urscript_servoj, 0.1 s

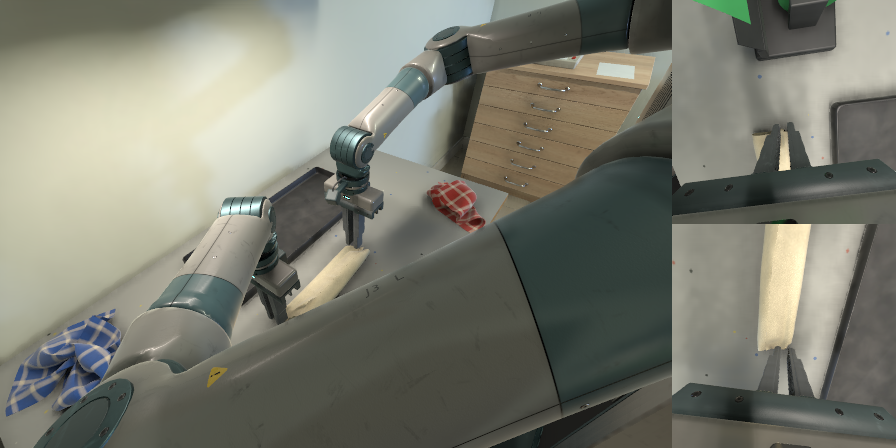R joints 73 6 -103 89 -108 76 -2, 527 73 804, 0 0 -100, 100 0 0, 13. L joints 60 55 -85 106 68 -76 -37, 533 335 804, 0 0 -100, 100 0 0, 14. Torso joints 774. Base. Camera 194 531 1378, 48 -56 -67, -79 -61 -5
servoj([1.2729, 0.1004, -1.7929, 1.5599, -1.8781, 1.3255, -0.0408]) # right
rq_move(229) # right
servoj([1.0479, 0.9625, -1.4757, 1.8459, 1.1834, -1.3305, -0.6495]) # left
rq_move(228) # left
set_torso([0.774])
set_base([0.000, 0.000, 0.0000])

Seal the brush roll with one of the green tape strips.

servoj([1.2835, 0.1286, -1.7903, 1.5941, -1.8743, 1.3307, -0.0381]) # right
rq_move(220) # right
servoj([1.0541, 0.9871, -1.4692, 1.8485, 1.1972, -1.3315, -0.6739]) # left
set_base([0.000, 0.000, 0.0003])
